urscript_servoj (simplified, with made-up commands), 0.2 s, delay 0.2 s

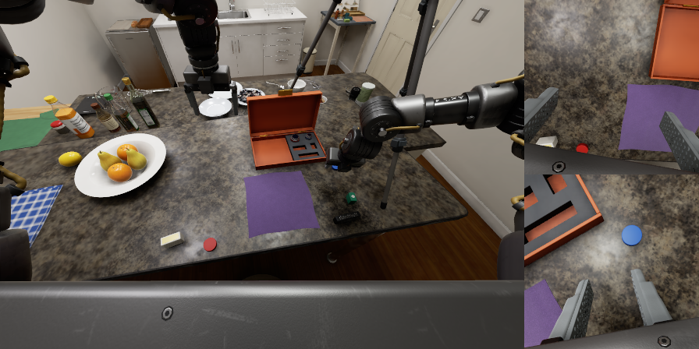R joints 101 37 -120 116 -63 -24 -7, 540 -276 81, 38 -5 -92, -13 -99 0, 42. L joints 125 7 -130 78 -63 42 -22, 600 140 282, 0 0 -100, 0 -100 0, 110. Torso joints 927. Base. Head 0 54. Camera 123 -1 603, 59 0 -81, 0 -100 0
right: servoj([1.7636, 0.6518, -2.0860, 2.0246, -1.1006, -0.4198, -0.1255])
right: rq_move(157)
left: servoj([2.1894, 0.1170, -2.2629, 1.3564, -1.1071, 0.7254, -0.3765])
left: rq_move(0)
set_torso([0.927])
set_base([0.000, 0.000, 0.0000])
set_head([-0.0015, 0.9441])

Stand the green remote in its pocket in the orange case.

right: servoj([1.8057, 0.8873, -2.1558, 2.3297, -1.1006, -0.5348, -0.1935])
left: servoj([2.1914, 0.1147, -2.2636, 1.3540, -1.1086, 0.7281, -0.3777])
set_torso([0.926])
set_base([0.000, 0.000, 0.0001])
